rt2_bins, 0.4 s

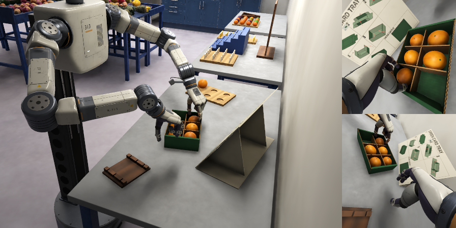R 553 -183 1002, 0 0 -100, 61 79 0, 60, tips 15 9 124, 23 84 125, 6 84 125, -10 41 66, -22 39 60. L 570 149 919, -1 0 -100, -84 54 1, 36, tips 15 -12 125, 15 -82 125, 6 -44 63, -10 -42 56, -22 -42 51. Base. Camera 862 -1040 1624, -29 82 -50, 94 35 4

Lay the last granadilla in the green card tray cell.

0 128 128 128 128 128 128 97 128 128 128 128 128 128 128 128 128 128 128 128 128 128 128 120 177 167 128 128 128 113 128 135 128 128 120 128 128 129 135 128 129 133 128 130 131 128 128 128
